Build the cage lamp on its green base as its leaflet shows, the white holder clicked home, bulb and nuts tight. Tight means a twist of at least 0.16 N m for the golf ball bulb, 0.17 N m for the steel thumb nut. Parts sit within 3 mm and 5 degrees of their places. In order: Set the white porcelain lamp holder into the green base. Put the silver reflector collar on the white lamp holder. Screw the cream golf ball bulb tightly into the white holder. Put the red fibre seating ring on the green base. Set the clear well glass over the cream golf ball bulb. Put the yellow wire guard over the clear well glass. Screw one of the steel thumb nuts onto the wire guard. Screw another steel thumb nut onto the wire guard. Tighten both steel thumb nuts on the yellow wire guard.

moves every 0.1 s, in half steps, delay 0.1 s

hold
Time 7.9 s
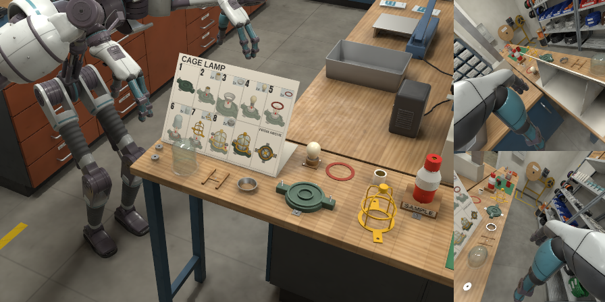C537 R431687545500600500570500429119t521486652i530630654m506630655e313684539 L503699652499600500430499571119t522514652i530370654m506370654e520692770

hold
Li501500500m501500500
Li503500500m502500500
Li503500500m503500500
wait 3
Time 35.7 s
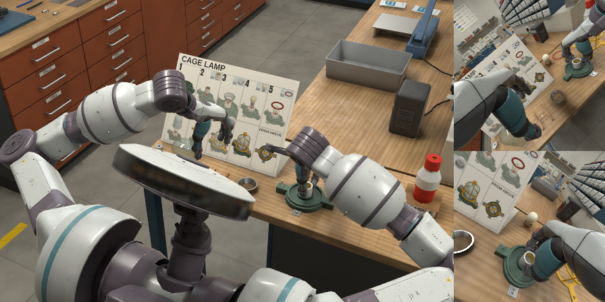C537 R554748530498600501547500588026t521535653i534582654m508581654e624730431 L485723545500600501433501426083t521494653i534390655m509391654e363717525

hold
R500496500t502513497i499493499m500494498 L506508500500496500500
R500498500t500499500i500499500m500499500 L515518499498494499500
Ri500501500m500501500 L532536499498490499500
R498494499 L544550503500484500500
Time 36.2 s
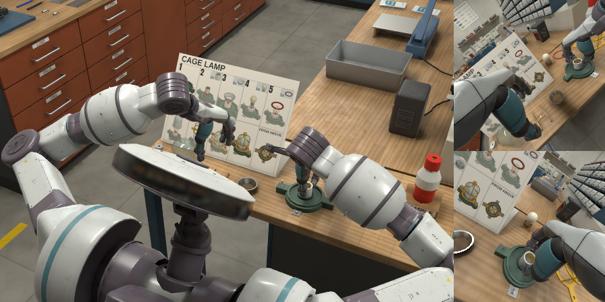C537 R554748530498600501547500589029t521533653i534583655m508582654e624730431 L488726545500600500435500424083t521494653i534390655m509391654e364718526

R498486499t500500499i500501500m500501500 L555562500499480502500
R503476499500498500500t500499500 L561566502500478500500e563528526
R512462489t500495500i500505499m500504499 L559564500500480500500
R523450476500496500500t500491500i499508499m500509499 L551558499502482501500
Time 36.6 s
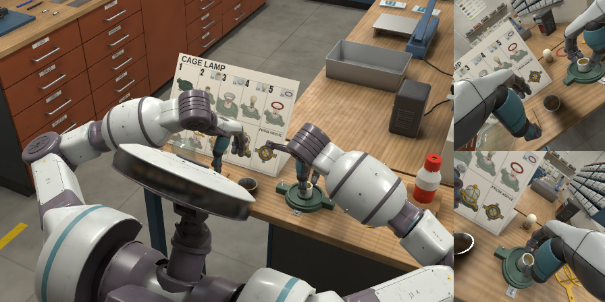C537 R554745530498600501546500589031t521532653i535584655m508584654e624729432 L499738545500600499446499416083t521494653i534390655m509391654e375724531

R540446459500492500500t501491500i499508500m500509500 L539544499502486501500
R556450443500488500500 L526528499502490501500
R569456431498488499500m501502501 L513514498
R573460426498486499500
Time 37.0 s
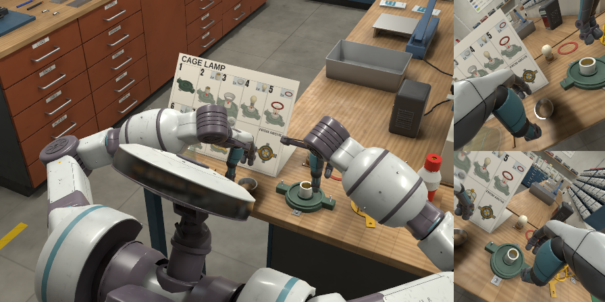C537 R563734521498600502540499591049t521523653i534593655m508593654e629724423 L506746545499600499454499411083t521494653i534390655m509391654e384729534

R575462425498486499500
R575462425498486499500
R576462423498486499500
R575462425498486499500
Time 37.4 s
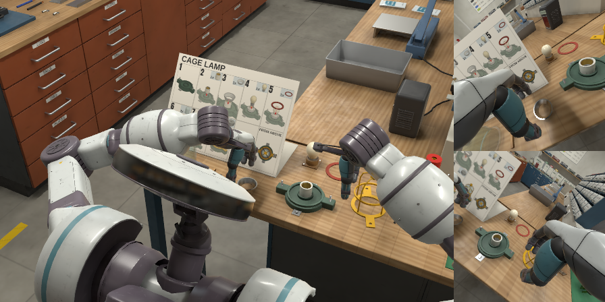C537 R578726506499600501531500595050t521523653i534593655m509593655e637719401 L506747545500600500454500411083t521494653i534390655m509391654e385729534

R572464430500488500500
R562468439500488500500
R548478455498492499500
R531486473497494501500
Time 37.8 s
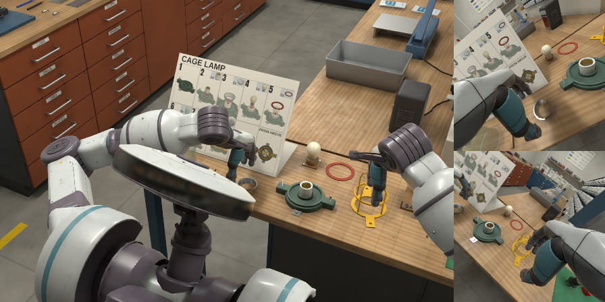C537 R592719492500600501522499597050t521523653i534593655m509593655e640715379 L506747545500600500454500411083t521494653i534390655m509391654e385729534

R515494488
hold
hold
hold
L507504498t500497500i500503500m500503500
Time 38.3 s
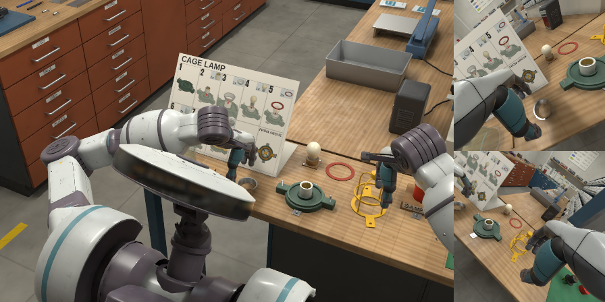C537 R595718489499600500521500598050t522523653i534593655m509593655e640714373 L506747545499600500454499411083t521494653i534390655m509391654e385729534

L515512495501500498500t500496500i500505500m500505500
L523526489t500496500i500505500m500505500
L526534488t500496500i500504500m500504500
L520536490t500498500i500501500m500501500
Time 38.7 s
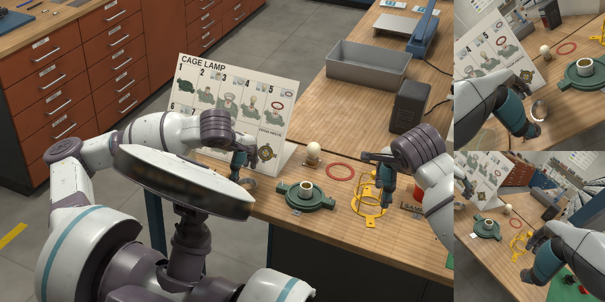C537 R595718489499600500521500598050t522523653i534593655m509593655e640714373 L508749544500600500454500411075t521491653i534395655m509395654e387731534

L510532495t500494500i500503500m500503500
L503524497t500499500i500501500m500501500e497506497
L500514500t500498500i500502500m500502500
Lt500501500i500499500m500499500
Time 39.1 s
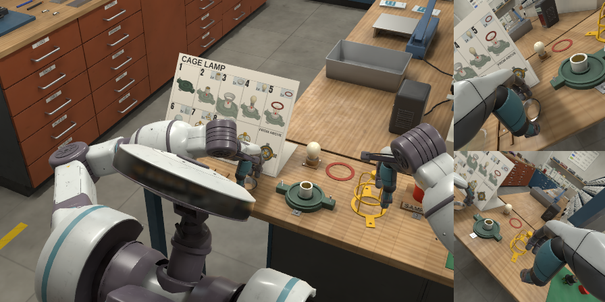C537 R595718490499600500521500598050t522523653i534593655m509593655e640714373 L511756543500600500454500411068t521486653i534397655m509398655e389734534

hold
Li500499500
Lt500497500i500504500m500504500
Lt500493500i500508500m500508500
Lt500490500i500511500m500511500
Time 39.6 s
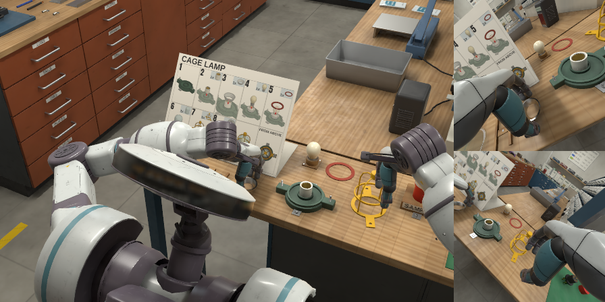C537 R595718489499600500521500598050t522523653i534593655m509593655e640714373 L511756543500600500454500411069t521487653i534398655m509398655e389734534

Lt500489500i500510500m500506500
Lt500502500i500505500m500501500
Lt500499499i500500499m500501499
Lt501494499i499502499m500503499
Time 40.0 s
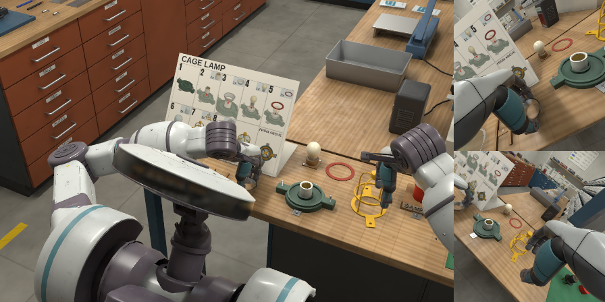C537 R595718489499600500521500598050t522523653i534593655m509593655e640714373 L511756543500600500454500411055t521481654i534406655m509405655e389734534

Lt501492499
Lt501492499i500503500m500504499
Li500504500
hold
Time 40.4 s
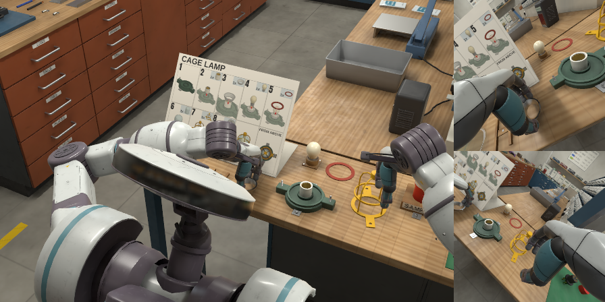C537 R595718489499600500521500598050t522523653i534593655m509593655e640714373 L511756543500600500454500411054t522480653i533406654m509406654e389734534

Lt500493500
hold
L500498500
L503492499
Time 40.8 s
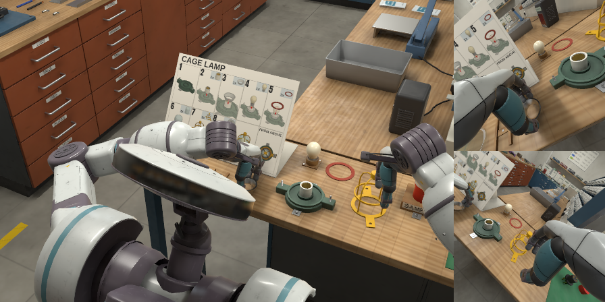C537 R595718489499600500521500598050t522523653i534593655m509593655e640714373 L511756543500600500454500411054t522480653i534406655m509406654e389734534

L508482496
L522464493
L536450489
L557442484
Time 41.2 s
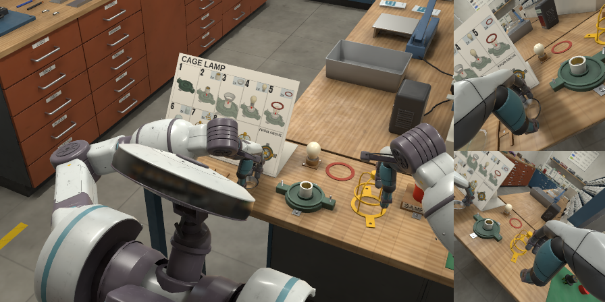C537 R595718490499600500521500598050t522523653i534593655m509593655e640714373 L513753542500600500454500411054t522480653i534406655m509406654e391733535

L576442478e599472526
L593452471e612472525
L601466468e609456522
L605480467e605448516
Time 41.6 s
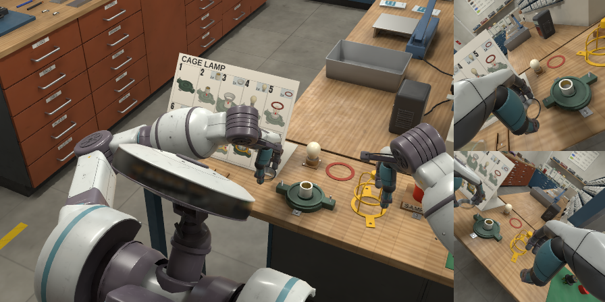C537 R595718490499600500521500598050t522523653i534593655m509593655e640714373 L527741538500600500454500411054t522480653i534406655m509406654e410728540

L602484470e601458508
L588494474e591482500
L567502479e569498497
L541510487e539504497
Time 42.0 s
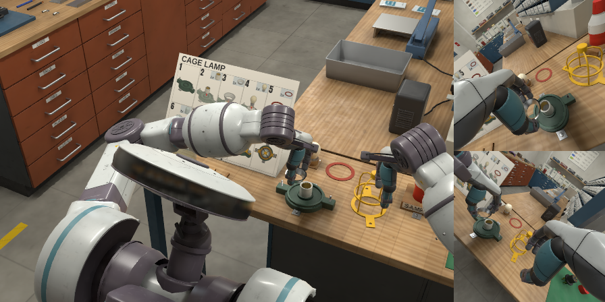C537 R595718489499600500521500598050t522523653i534593655m509593655e640714373 L547738532500600500454500411054t522480653i534406655m509406654e431720542

L521508495
L507506498
hold
hold
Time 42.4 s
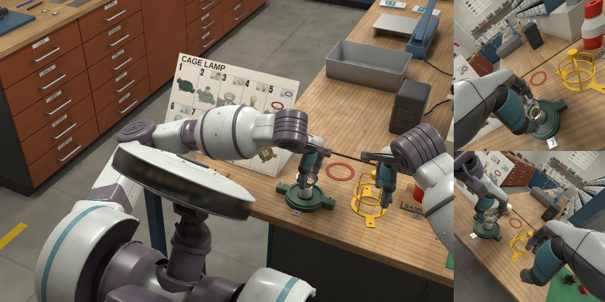C537 R595718490499600500521500598050t522523653i534593655m509593655e640714373 L553740531500600500454500411054t522480653i534406655m509406654e437720542

hold
L500506500
L498510499
L498514499
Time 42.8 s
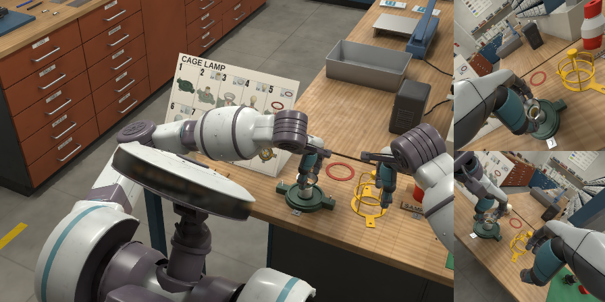C537 R595718489499600500521500598050t522523653i534593655m509593655e640714373 L553740530500600500454500411054t522480653i534406655m509406654e437721542

L500516500
L500522500
L500526500
L500530500
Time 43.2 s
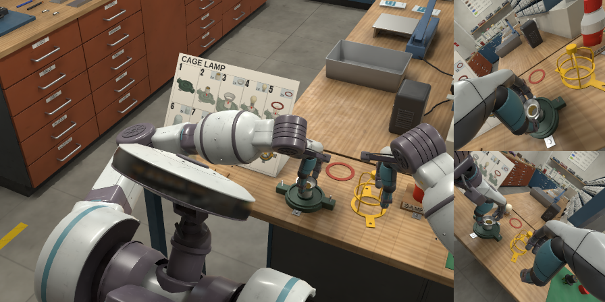C537 R595718489499600500521500598050t522523653i534593655m509593655e640714373 L553744530500600500454500411054t522480653i534406655m509406654e436723541

L500532500
L500526500
L500518500
hold
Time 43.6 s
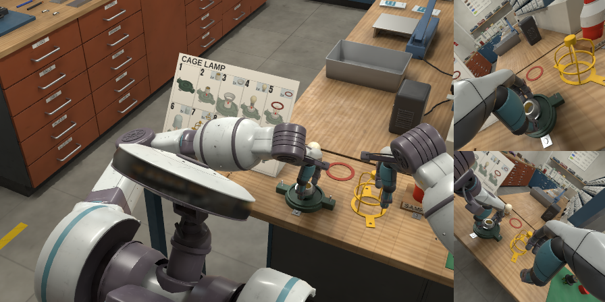C537 R595718490499600500521500598050t522523653i534593655m509593655e640714373 L553750531500600500454500411054t522480653i534406655m509406654e435727541

hold
hold
Rt500498501i500502500m500502500 Lt500495499i500503500m500503500
Rt500495501i500506500m500505500 L500500500t500498500i500501500m500501500
Rt500492500i500509500m500508500 L500498500t500501500i500499500m500499500
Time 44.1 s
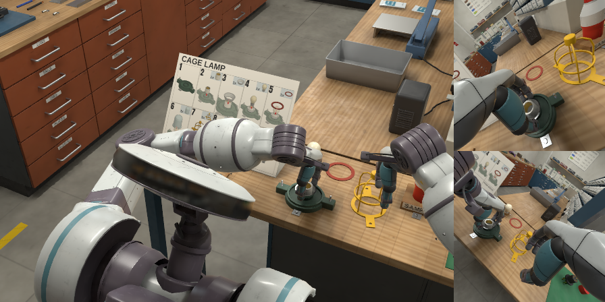C537 R595718489499600500521500598052t521521653i534594655m509594655e640714373 L553750530500600500454500411054t522480653i534406655m509406654e435727541

Rm500507500
L500498500t500501500i500499500m500499500
R499500502 L500494500t500501500i500499500m500499500e499490502
R495502513500502500500 L500486500t500503500i500497500m500497500
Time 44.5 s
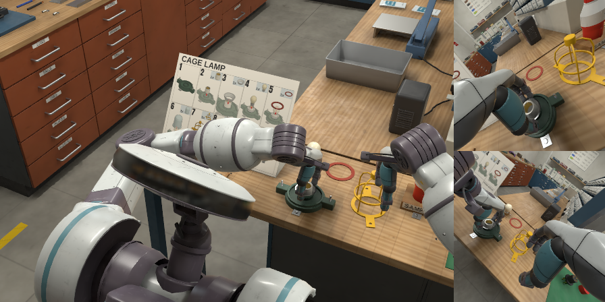C537 R595718489499600500521500598067t521514653i534602655m509602655e640714373 L553750530500600500454500411057t521482653i534405655m509405654e435727541

R492506529 L497476501t500506500i500493500m500493500
R483510553501506498500 L490464505t500508500i500490500m500490500
R477514577501508498500 L475454510t500499500i500499500m500499500
R470516597500510500500 L452456521t500501500i500499500m500499500
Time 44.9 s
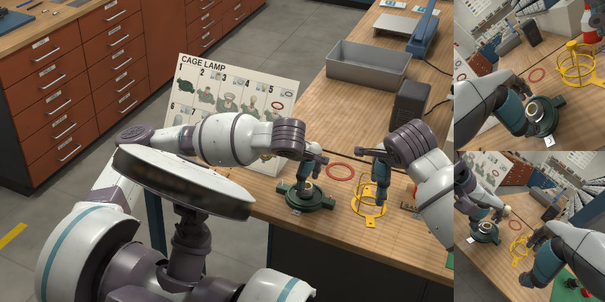C537 R593719497500600500524500597068t521514653i534602655m509602655e640715380 L552744531500600500454500411071t521488653i534397655m509396654e435724541

R466518607500510500500 L429464532t500503500i500497500m500497500e428480506
R465520611501510498500e478508617 L412474539t500508500i500492500m500492500e406486503
R465520611501510498500 L402480542t500510500i500490500m500490500e393492498
R465518611501510498500 L398486542t500511500i500489500m500489500e391498491
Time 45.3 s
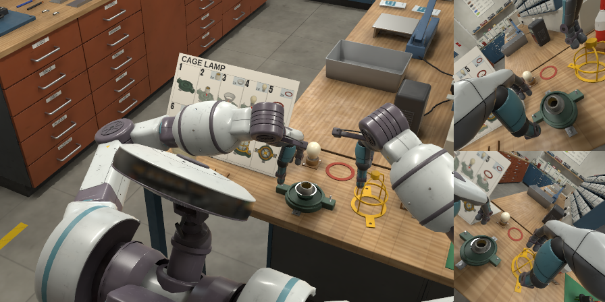C537 R586723518499600500530501595068t521514653i534602655m509602655e636718403 L537737537500600500454500411079t521492654i534392655m509392654e422720542

R465520611501510498500 L395486544t500510500i500490500m500490500e388496486
R467520611503510497500 L397486544e386494481
R467520611503512499500 L397486544e388492475
R465518611503512499500 L398486542e392492470
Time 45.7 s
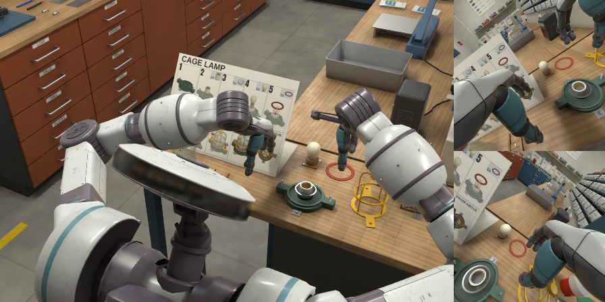C537 R579727540500600499537501593068t521514653i534602655m509602655e629719425 L516735546500600500454500411102t521503654i534381655m509381654e399719539

R466518609503510499500 L396486542e394492465
R468520601501508496500 L397486544e393490460
R474516591501508498500 L398486542
R480512567503508499500 L398484542
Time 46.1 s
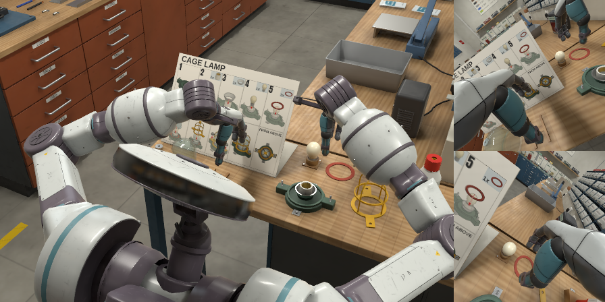C537 R573731562500600499543501590068t521514653i534602655m509602655e618719444 L495732554500600500454500411102t521504654i534381655m509381654e377718532

R487506544 L398486542
R495504521 L398486542
L399486541e414480442
L406486539e423478443
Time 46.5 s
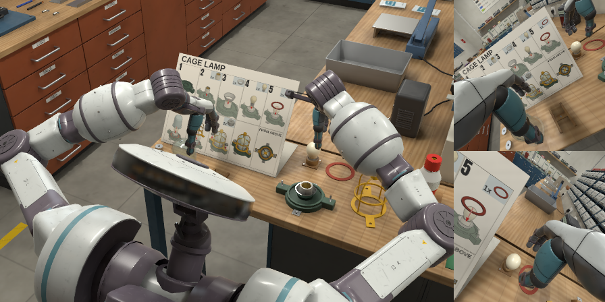C537 R570732570500600499546500589068t521514653i534602655m509602655e612718452 L474729563501600500454500411102t521504654i534381655m509381654e358716522

L416488534e439482451
L438492527e456488463
L459494519
L481496510
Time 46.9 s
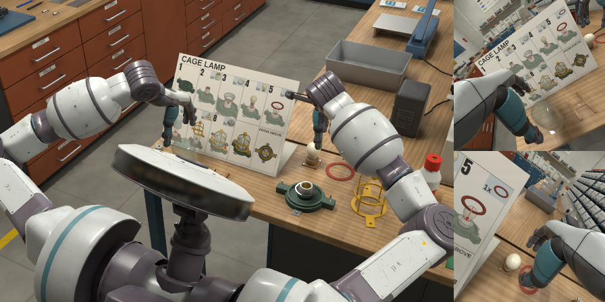C537 R570732570500600500546500589068t521514653i534602655m509602655e612718452 L459727569501600500454500411102t521504654i534381655m509381654e344712512

hold
hold
hold
hold
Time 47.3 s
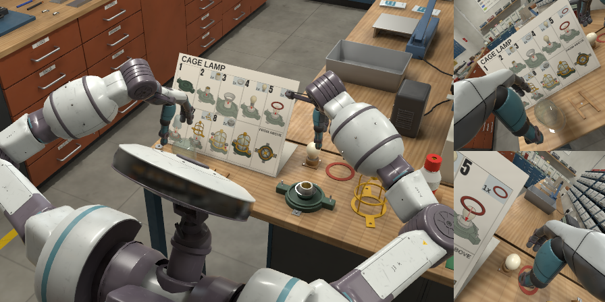C537 R570732570500600500546500589068t521514653i534602655m509602655e612718452 L457726570501600500454500411102t521504654i534381655m509381654e343712510

R490508503t500506500i500496500m500496500
R482518509t500507500i500495500m500495500
R472534513i500495500m500495500
R469544515t500501500i500499500m500499500
R478548509t500504500i500498500m500498499
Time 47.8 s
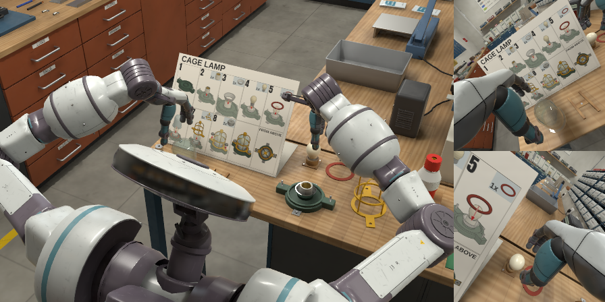C537 R567736571500600500546500589057t521520653i534597655m509598655e610720454 L458726570501600500454500411102t521504654i534381655m509381654e343712510

R490546503t500499500m500498500
R498532499t500502500
R500518500t500508499i500495499m500495499
Rt500501500i500499500m500499500
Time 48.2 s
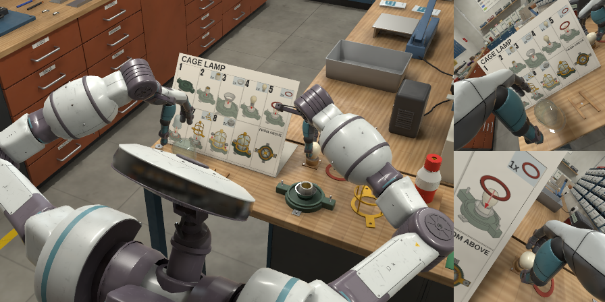C537 R564745572501600500546500589054t521521653i534596655m509596654e609724454 L458726570501600500454500411102t521504654i534381655m509381654e343712510

Rt500498500
hold
Rt500503500i500497500m500497500
Rt500508500i500493500m500493500
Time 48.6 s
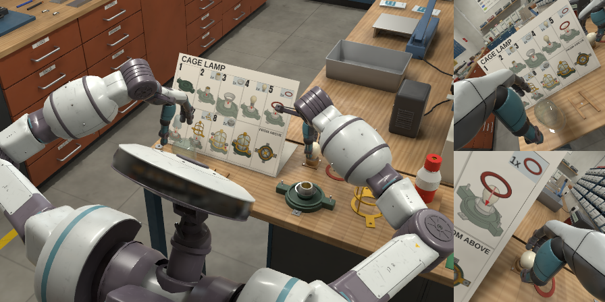C537 R564745572500600500546500589052t521522653i534594655m509594654e609724454 L457726570501600500454500411102t521504654i534381655m509381654e343712510

Rt500510500i500490500m500490500
Rt500503500i500498500m500498500
Rt501508498i500497499m499497498
Rt501515497i499495499m499495498
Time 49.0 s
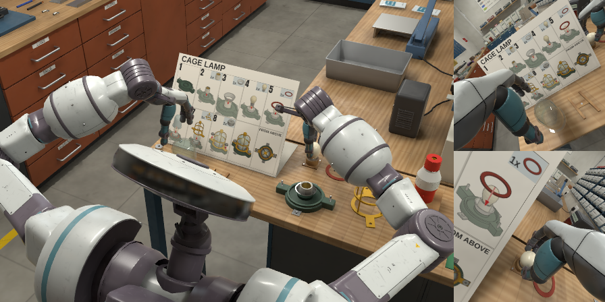C537 R564745572500600500546500589039t521528653i534587655m509588655e609724454 L458726570501600500454500411102t521504654i534381655m509381654e343712510

Rt501515497i499493499m500493498
Rt501515497i499491498m500491498
Rt501515497
Rt501516497i499491498
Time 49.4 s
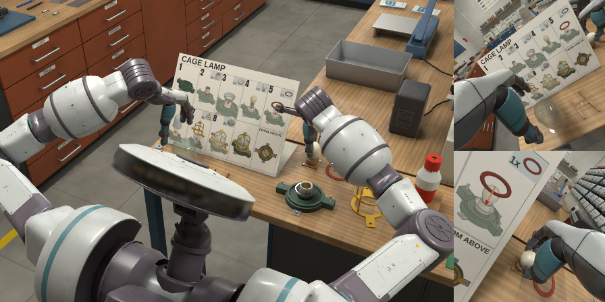C537 R564745572500600500546500589037t522531653i533587654m509588654e609724454 L458726570501600500454500411102t521504654i534381655m509381654e343712510

hold
Rt501517496
R500494500
R500486500
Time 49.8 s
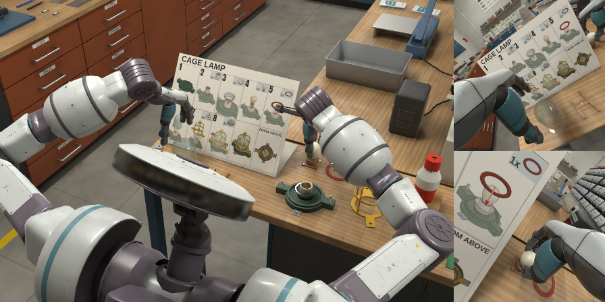C537 R564745572500600500546500589036t521530653i534586654m509587654e609724454 L457726570501600500454500411102t521504654i534381655m509381654e343712510

R498472493500496500500
R495462483500490500500
R491458465500478500500
R487462447499464502500m500491498
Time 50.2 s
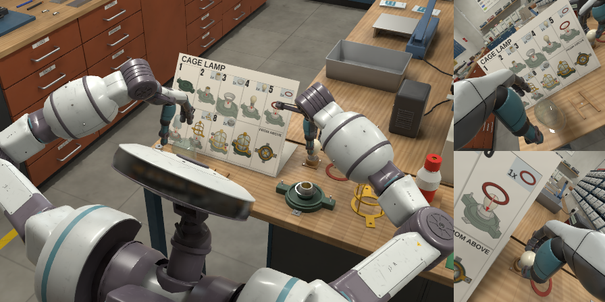C537 R564740571501600500543500590035t521531653i533586654m509587654e610722453 L457726570501600500454500411102t521504654i534381655m509381654e343712510

R482470426499452502500e541508444
R479474414499442502500
R476478407499438502500
R476478405499438502500
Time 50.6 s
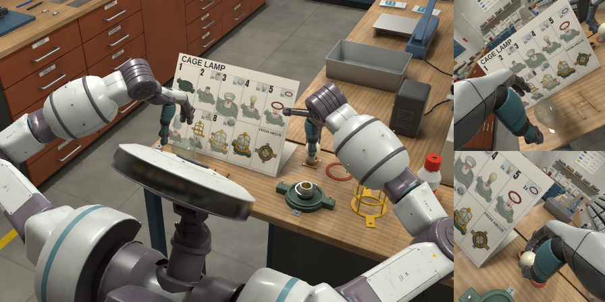C537 R560734558501600500514500599035t521531653i533586654m509587654e618722443 L458726570501600500454500411102t521504654i534381655m509381654e343712510

R476480407497438501500
R478482412497440501500
R480490425497448503500
R485500442497460503500
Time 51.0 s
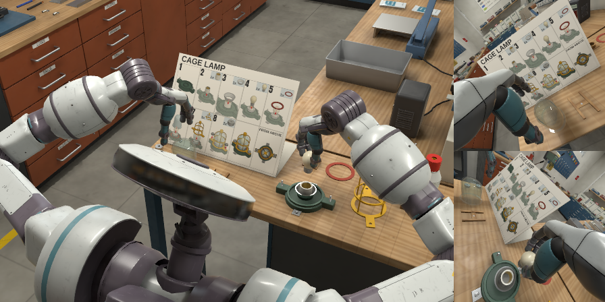C537 R556729539501600501471499596035t521531653i533586654m509587654e625723431 L458726570501600500454500411102t521504654i534381655m509381654e343712510

R489506464497476503500
R495508483497488501500
R498508495
hold
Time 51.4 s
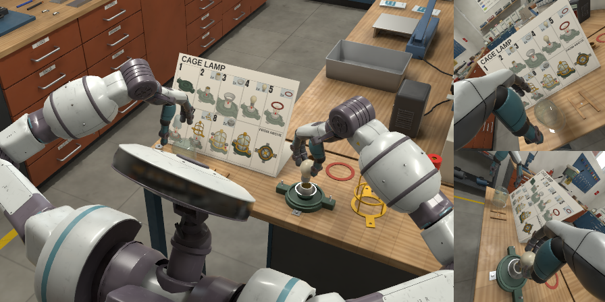C537 R554730530500600501453500588035t521531653i533586654m509587654e627725426 L458726570501600500454500411102t521504654i534381655m509381654e343712510

hold
hold
R501500498
R503502499
R503504499
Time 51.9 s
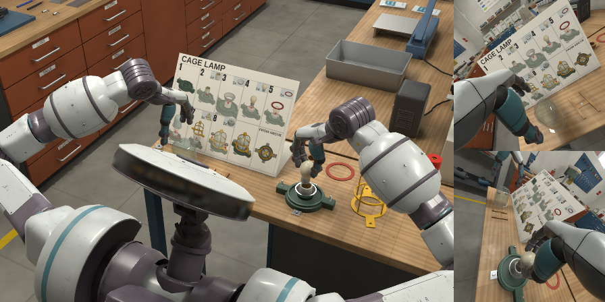C537 R553730530500600500452500588035t521531653i533586654m509587654e627725426 L458726570501600500454500411102t521504654i534381655m509381654e343712510

R503506499
R501510498
R500516500
R500524500
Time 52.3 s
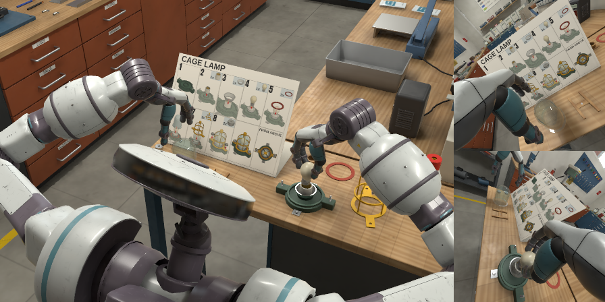C537 R554732530500600500452500588035t521531653i533586654m509587654e628726425 L458726570501600500454500411102t521504654i534381655m509381654e343712510

R500528500
hold
hold
hold
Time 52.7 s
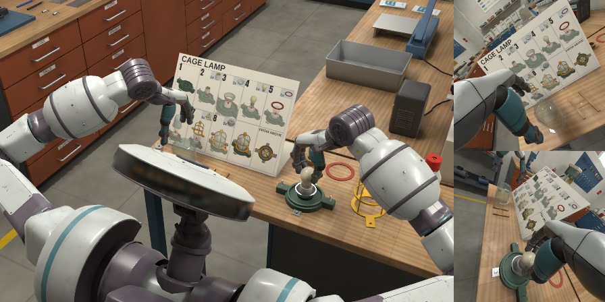C537 R554735530500600500452500588035t521531653i533585654m509587655e628728424 L458726569501600500454500411102t521504654i534381655m509381654e343712510

hold
hold
R501504503501520503500
R501504503501546503500e501502496
R499506502500574500500e494508511
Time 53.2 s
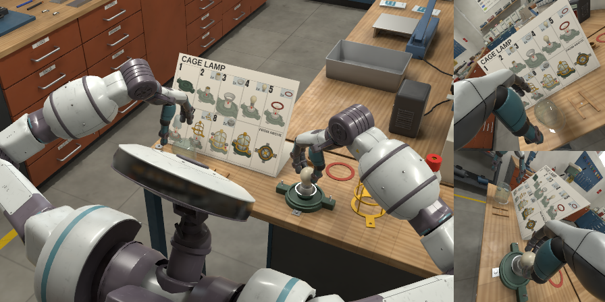C537 R554735530500600499456501590035t521531653i533585654m509587655e628728424 L457726570501600500454500411102t521504654i534381655m509381654e343712510

R499506502500592500500
R499506504501604498500
R499506504501608498500
R499506504501596498500e461492573
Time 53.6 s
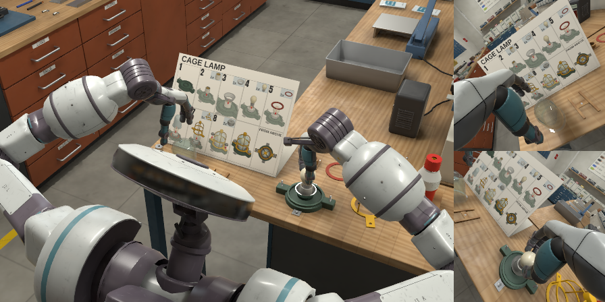C537 R554735530499600499514501599035t520531653i533585654m509587655e625727429 L457726569501600500454500411102t521504654i534381655m509381654e343712510

R501506503501576498500
R501506503499560496500t503517496m499490496e468486554
R499506502499556496500e487436538
R499506502499556497500e494382528
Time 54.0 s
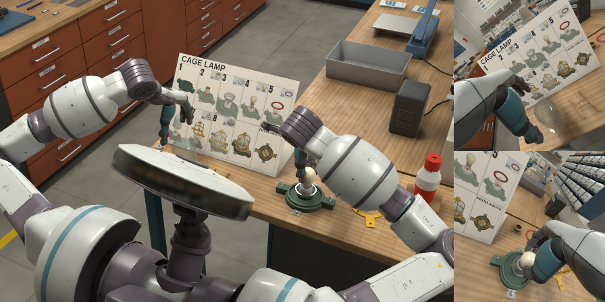C537 R554736530498600500565501576035t521531653i533585654m509587655e619725441 L457726570501600500454500411102t521504654i534381655m509381654e343712510

R501506503499558497500e495352521
R504506501499558497500e484354522
R504506501499560497500e472366524
R504506501498570499500e455364531 Le500498500
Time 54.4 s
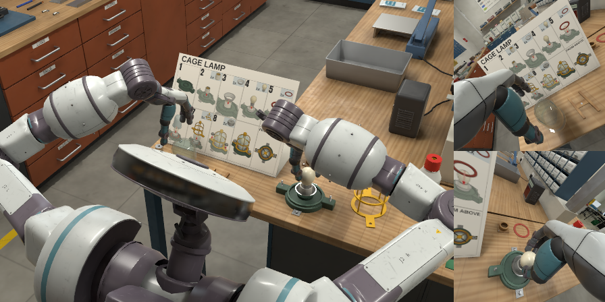C537 R553736530499600500589501545035t521531652i533585654m509587654e617699446 L457726569501600500454500411102t521504654i534381655m509381654e343712510

R504506501498584499500e438362537
R504506499499596497500e426374542
R504506499497606497500e421398544
R504508499497612497500e420414542
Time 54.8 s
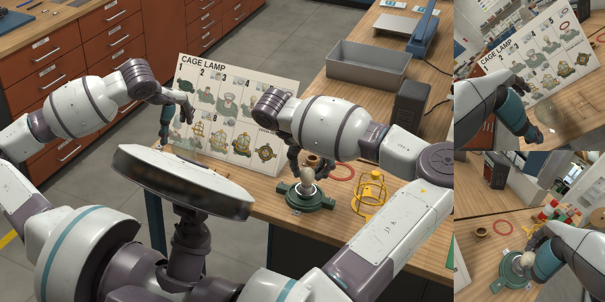C537 R553736531498600501600502491035t521531652i533585654m509587654e606673453 L457726570501600500454500411102t521504654i534381655m509381654e343711510

R504508499496614499500e414408533
R504506499496614499500e431436528
R504506499496616499500e463480521
R504508499496614499500
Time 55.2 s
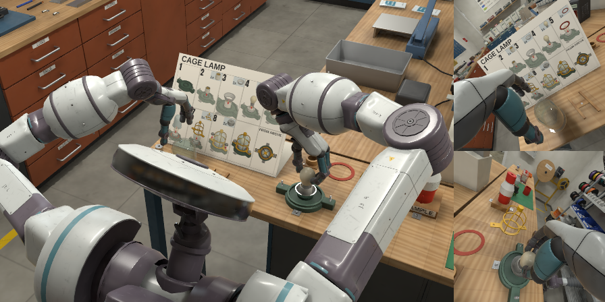C537 R554736531499600501564501423035t521531652i533585654m509586654e591656459 L457726570501600500454500411102t521504654i534381655m509381654e343711510

R505508498498614499500
R505508498497614501500
R503508497497614501500
R503508497497614503500
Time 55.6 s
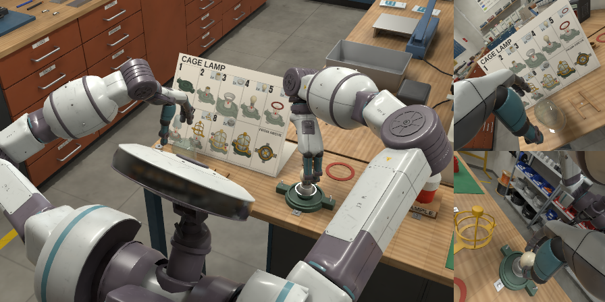C537 R554736530501600501490501400034t520531652i533585654m509586654e593659459 L457726570501600500454500411102t521504654i534381655m509381654e343711510

R501508498499614504500
R501508498499614504500e575518427
R501506496499614502500e579518414
R501506496499604502500
